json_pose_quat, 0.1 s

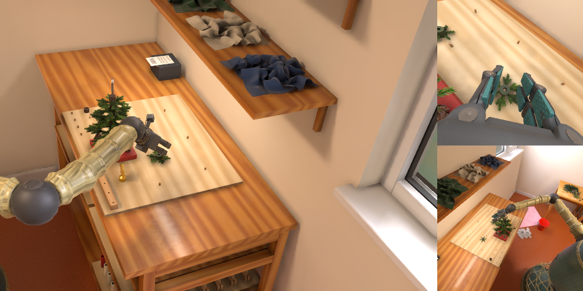R 899 50 894, 49 51 -71, 72 -69 0, 39. Camera 700 -1456 2084, 21 77 -61, 98 -18 12
{"arm": {"position": [0.899, 0.050, 0.894], "rotation": [0.149, -0.852, -0.361, -0.348], "gripper": 0.039}}

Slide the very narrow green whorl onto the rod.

{"arm": {"position": [0.901, 0.055, 0.884], "rotation": [0.149, -0.852, -0.360, -0.349]}}
